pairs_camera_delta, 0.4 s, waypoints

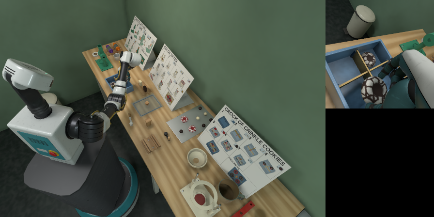R -284 -226 1364, -1 61 79, -92 -32 23, 31, tips 15 14 124, 15 76 125, 6 45 63, -10 43 56, -22 42 51. Base. Camera 1072, 0 -60 -80

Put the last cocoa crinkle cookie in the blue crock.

position x=-9 y=+6 z=+13 rotation rx=+0.1 ry=-1.0 rz=-1.1 grip=-15 thumb thumb_x=+0 thumb_y=+10 thumb_z=-1 index index_x=+1 index_y=-10 index_z=-2 middle middle_x=+0 middle_y=+0 middle_z=+0 ring ring_x=+0 ring_y=+0 ring_z=+0 little little_x=+1 little_y=+0 little_z=+1 | base forward=+0 left=+0 turn_left=+0.0
